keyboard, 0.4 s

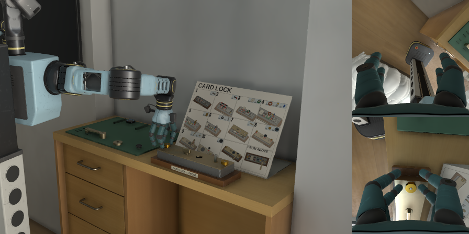R -48 540 1557, -5 100 3, 59 0 81, 35, tips 19 -26 131, 19 25 131, -19 25 131, -19 -25 131. L -719 356 1912, 0 100 0, 100 0 -8, 112, tips 19 66 131, 19 -66 131, -19 -66 131, -19 66 131. Base. Camera 613, 0 27 96, 100 0 0

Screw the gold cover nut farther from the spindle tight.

R> x14 thumb 0 5 0 index 0 -5 0 middle 0 -5 0 ring 0 5 0
